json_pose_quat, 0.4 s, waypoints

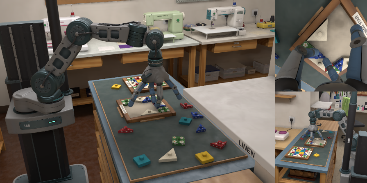R 353 528 48, 0 -1 -100, -100 0 0, 21, tips 0 -20 157, 107 0 151, 0 19 157, -107 0 150. Base. Camera 1373 183 547, -89 23 -39, 27 96 -4
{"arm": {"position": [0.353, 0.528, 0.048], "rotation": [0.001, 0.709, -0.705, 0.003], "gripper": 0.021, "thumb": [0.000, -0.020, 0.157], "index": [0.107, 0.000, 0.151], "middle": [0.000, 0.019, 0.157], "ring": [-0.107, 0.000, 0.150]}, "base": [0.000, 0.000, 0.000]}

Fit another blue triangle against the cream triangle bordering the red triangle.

{"arm": {"position": [0.355, 0.532, 0.046], "gripper": 0.006, "thumb": [0.000, -0.017, 0.156], "index": [0.111, 0.000, 0.149], "middle": [0.000, 0.015, 0.155], "ring": [-0.110, 0.000, 0.148]}}
